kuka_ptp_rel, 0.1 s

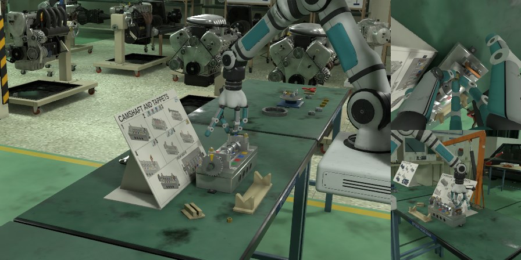R joints 25 29 102 0 50 167, 549 -228 133, 0 0 -100, -98 22 0, 9, tips 0 -12 146, 89 -29 145, 7 11 146, -8 10 146, -100 -32 140. Torso joints 658. Base. Camera -54 1502 674, 38 -88 -29, -92 -40 3

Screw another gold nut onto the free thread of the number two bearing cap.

PTP_REL {A1 0.00, A2 0.04, A3 0.00, A4 0.01, A5 -0.02, A6 -0.18}
GRIP(0.0)
SET_thumb({thumb_x 0.0, thumb_y -4.0, thumb_z 2.1})
SET_middle({middle_x 2.3, middle_y 3.1, middle_z 1.9})
SET_ring({ring_x -1.1, ring_y 1.9, ring_z 1.0})
